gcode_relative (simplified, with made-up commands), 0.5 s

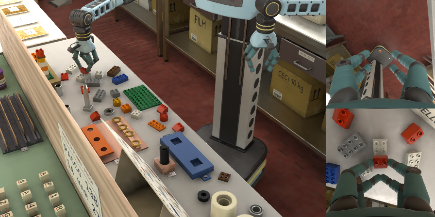R 568 -382 48, -1 -2 -100, 8 -100 2, 24, tips 19 -20 130, 19 20 131, -19 5 125, -19 -5 125. L 388 323 194, 0 0 -100, 64 -76 0, 44, tips 19 30 131, 19 -30 131, -19 -30 131, -19 30 131. Base. Camera 1600 832 899, -65 -51 -57, -60 80 -2

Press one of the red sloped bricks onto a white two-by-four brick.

T1 G91 G1 X0.3 Y0.0 Z-8.3 A0.0 B0.0 C0.0 S9.5
T2 G91 G1 X-0.3 Y-0.1 Z0.1
